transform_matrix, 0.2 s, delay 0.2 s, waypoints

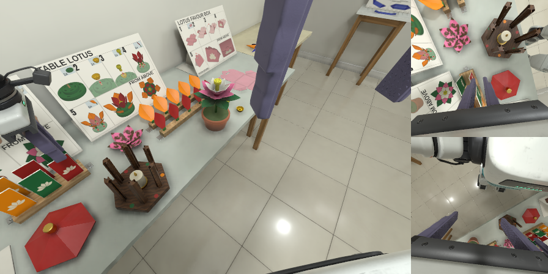R 263 -155 448, 0 0 -100, 0 100 0, 128. L 488 322 167, 0 -1 -100, -88 -48 1, 22. Base. Camera 147 -14 543, 65 -12 -75, -18 -98 0
right matrix: -1.000 0.000 0.000 0.263 0.000 1.000 0.001 -0.155 0.000 0.001 -1.000 0.448; gripper: 0.128
left matrix: 0.481 -0.877 -0.001 0.488 -0.877 -0.481 -0.010 0.322 0.009 0.006 -1.000 0.167; gripper: 0.022
base: 0.000 0.000 0.000

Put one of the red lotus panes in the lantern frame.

right matrix: -1.000 0.000 0.000 0.263 0.000 1.000 0.000 -0.155 0.000 0.000 -1.000 0.449
left matrix: 0.655 -0.756 -0.001 0.496 -0.756 -0.655 -0.003 0.359 0.002 0.003 -1.000 0.167
